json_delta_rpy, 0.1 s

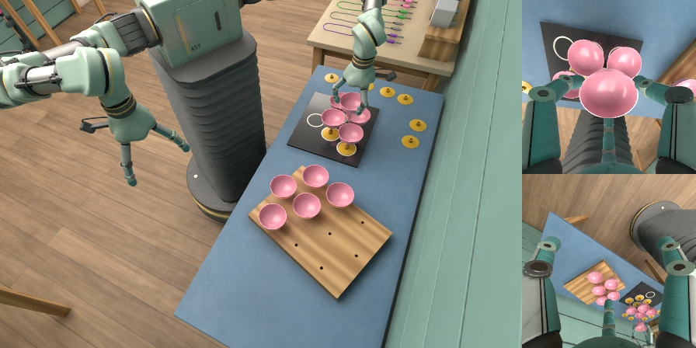R 437 -329 386, 0 0 -100, -57 82 0, 142, tips 0 -82 147, 71 41 147, -71 41 147. L 496 299 215, 1 0 -100, 93 -36 1, 78, tips 0 46 146, 41 -23 146, -41 -24 146. Base. Camera 967 -319 952, -48 25 -84, 56 83 -8

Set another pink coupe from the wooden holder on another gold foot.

{"left": {"position": {"x": -6.0, "y": 21.9, "z": -0.2}, "rotation": {"roll": 0.1, "pitch": 0.2, "yaw": -2.3}, "grip": 0.44}}
